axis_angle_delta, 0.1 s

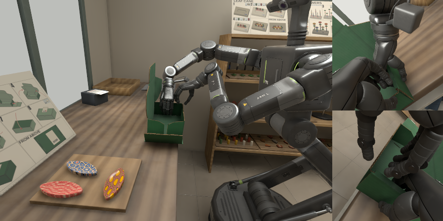R 550 -94 801, 0 0 -100, -4 100 0, 5, tips 19 38 123, 21 57 125, 4 58 125, -12 58 122, -27 57 109. L 485 -84 870, 20 -1 -98, -98 7 -20, 24, tips 15 -27 124, 21 -66 125, 4 -66 125, -13 -66 122, -27 -69 110. Base. Camera 506 849 1167, 6 -93 -35, -100 -8 4

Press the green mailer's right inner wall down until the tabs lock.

right position: 0.0 0.0 -0.5; rotation: -0.83 0.21 -0.52 0.2; gripper: 0.0; thumb: 0.0 1.5 -0.6; index: -0.1 -0.7 -0.3; middle: 0.0 -0.2 0.0; ring: -0.1 -0.1 -0.1; little: 0.0 0.0 0.0
left position: -0.4 0.0 -0.4; rotation: -0.06 -1.00 -0.05 10.1; gripper: 1.9; thumb: 0.0 -0.1 0.0; index: 0.0 0.1 0.0; middle: 0.0 0.2 0.0; ring: 0.0 0.2 0.0; little: 0.0 0.2 0.0
base: 0.0 0.0 0.0
